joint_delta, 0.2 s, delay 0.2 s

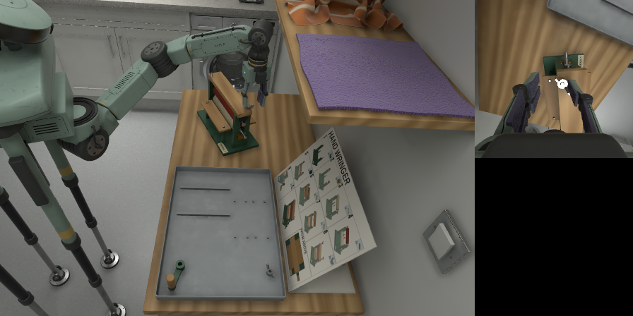R joints -40 109 74 70 -103 -111 55, 798 25 227, 1 0 -100, -100 0 -1, 50. Torso joints 591. Base. Camera 371 -829 890, 29 64 -71, 93 -35 7

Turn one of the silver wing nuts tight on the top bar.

R552505523384529492570501 B500500500
